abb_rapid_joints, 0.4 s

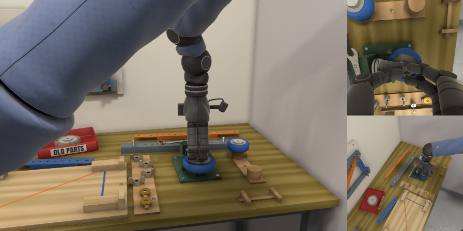R joints 13 131 -32 122 -55 26 -51, 412 -701 67, -1 0 -100, -96 27 1, 2, tips 0 -15 158, 15 12 160, -15 8 159. Torso joints 466. Base. Camera -316 -415 434, 91 -28 -30, -30 -95 -2
MoveAbsJ [12.5,131.3,-32.4,122.2,-55.2,25.6,-50.6], vmax, fine, tool0;
g_MoveTo 2.4;
Set_thumb [0.0,-14.8,158.5];
Set_index [15.2,11.9,159.9];
Set_middle [-15.2,8.2,158.6];
Set_torso [465.9];
Set_base [0.0,0.0,0.0];

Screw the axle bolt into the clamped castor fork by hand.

MoveAbsJ [14.9,127.7,-31.0,121.0,-60.8,24.5,-5.6], vmax, fine, tool0;
g_MoveTo 0.3;
Set_thumb [0.0,-11.8,156.7];
Set_index [15.2,9.0,158.9];
Set_middle [-15.2,7.8,158.3];
Set_base [0.1,-0.2,0.0];
